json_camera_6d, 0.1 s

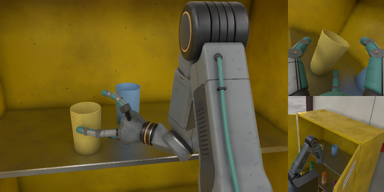R -130 66 819, -89 -19 42, 46 -31 83, 135, tips 0 -76 147, 66 38 147, -65 38 146. Camera 459, 2 -93 -37
{"arm": {"position": [-0.130, 0.066, 0.819], "rotation": [0.033, -0.930, -0.366, 0.458, -0.311, 0.833], "gripper": 0.135, "thumb": [0.000, -0.076, 0.147], "index": [0.066, 0.038, 0.147], "middle": [-0.065, 0.038, 0.146]}}

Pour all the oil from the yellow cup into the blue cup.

{"arm": {"position": [-0.093, 0.061, 0.797], "rotation": [0.033, -0.930, -0.365, 0.457, -0.311, 0.833], "gripper": 0.142, "thumb": [0.000, -0.080, 0.147], "index": [0.070, 0.040, 0.147], "middle": [-0.069, 0.040, 0.146]}}
